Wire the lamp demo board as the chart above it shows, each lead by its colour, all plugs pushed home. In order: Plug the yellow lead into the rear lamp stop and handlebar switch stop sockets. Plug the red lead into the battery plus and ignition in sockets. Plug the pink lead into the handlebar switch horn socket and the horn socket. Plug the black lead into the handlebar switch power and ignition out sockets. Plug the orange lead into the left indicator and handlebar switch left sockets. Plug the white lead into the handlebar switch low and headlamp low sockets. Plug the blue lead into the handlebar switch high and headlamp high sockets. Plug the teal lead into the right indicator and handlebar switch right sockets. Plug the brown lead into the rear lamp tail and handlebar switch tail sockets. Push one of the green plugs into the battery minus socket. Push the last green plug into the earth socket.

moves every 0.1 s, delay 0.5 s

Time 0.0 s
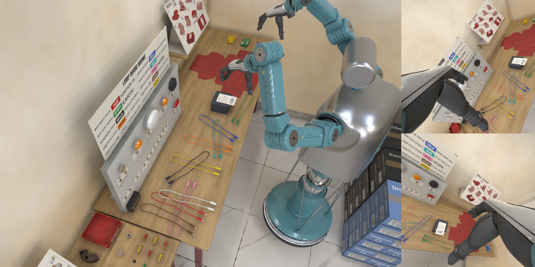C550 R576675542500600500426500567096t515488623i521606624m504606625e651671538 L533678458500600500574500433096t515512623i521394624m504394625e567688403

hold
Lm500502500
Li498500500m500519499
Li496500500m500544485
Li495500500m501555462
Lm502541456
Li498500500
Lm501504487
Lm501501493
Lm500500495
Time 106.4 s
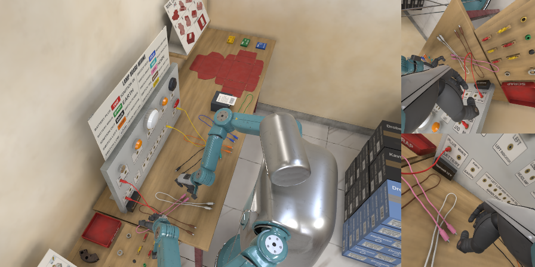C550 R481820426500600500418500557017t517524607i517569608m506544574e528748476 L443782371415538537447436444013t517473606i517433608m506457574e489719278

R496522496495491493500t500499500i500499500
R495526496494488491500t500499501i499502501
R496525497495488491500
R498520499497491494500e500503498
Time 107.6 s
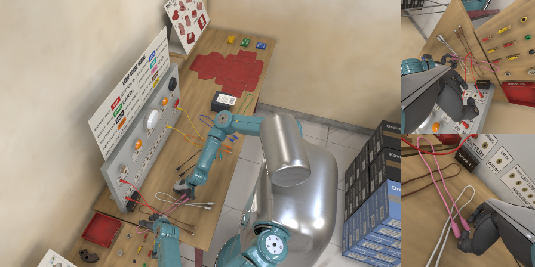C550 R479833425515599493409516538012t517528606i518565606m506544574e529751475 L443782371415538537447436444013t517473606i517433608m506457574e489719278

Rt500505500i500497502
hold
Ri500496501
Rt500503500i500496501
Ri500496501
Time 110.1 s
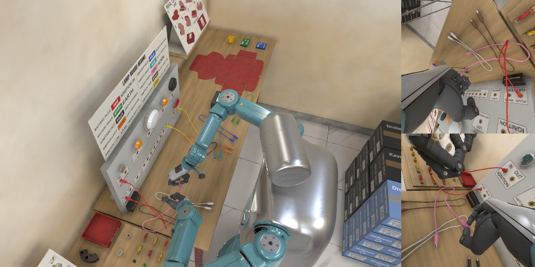C550 R473797422506600502406507467000t518535606i519557607m506544564e533724488 L468777400422517561447432450013t517473606i517433608m506457574e480732294

L500500500
hold
hold
hold
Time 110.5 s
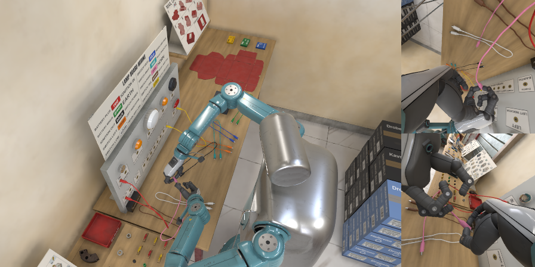C550 R469786420500600500424500435001t518535606i519557607m506545563e533721488 L478775411434501575447429454013t517473606i517433608m506457574e479738299

R500501501
hold
hold
hold
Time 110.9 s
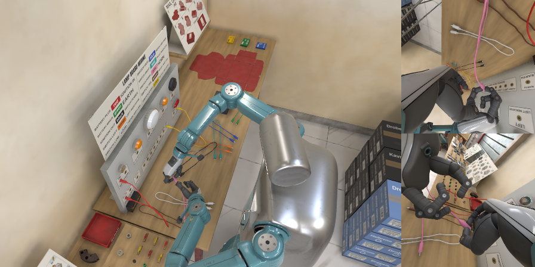C550 R468786420501600500425500434001t518535606i519557607m506545563e533721488 L478775411434500575447429454013t517473606i517433608m506457574e479738299

hold
hold
hold
L494509506502503501500
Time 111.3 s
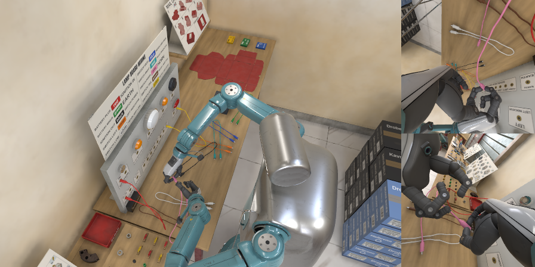C550 R468786420501600500425500434001t518535606i519557607m506545563e534721488 L478775411434500575447429454013t517473606i517433608m506457574e479738299

L488518511503505502500
L486521514504505503500
L486518515504505503500
R501500500 L488512513502504502500
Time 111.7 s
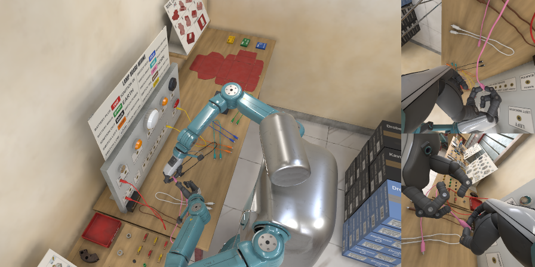C550 R468786420501600500425500434001t518535606i519557607m506545563e534721488 L478775411434500575447429454013t517473606i517433608m506457574e479738299

L491506511
L495502507
hold
hold
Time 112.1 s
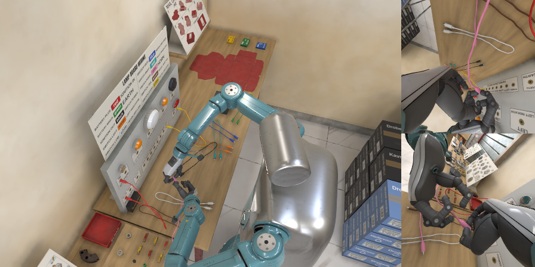C550 R468786420501600500425500434001t518535606i519557607m506545563e534721488 L474782416439495579446429454013t517473606i517433608m506457574e480745301

hold
Lt500499500i500501500
Lt501495500i501505500
hold
